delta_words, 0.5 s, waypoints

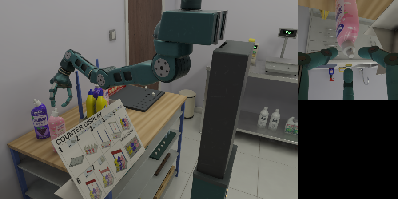R -438 472 984, -4 74 -67, 78 -40 -49, 43, tips 0 -30 153, 26 15 152, -26 15 152. Base. Camera 718, 1 41 91, 100 -2 0

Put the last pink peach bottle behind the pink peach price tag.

R left 1 down 33 near 29 cw 1 close 1t500500500i500500500m500500500 B500500500
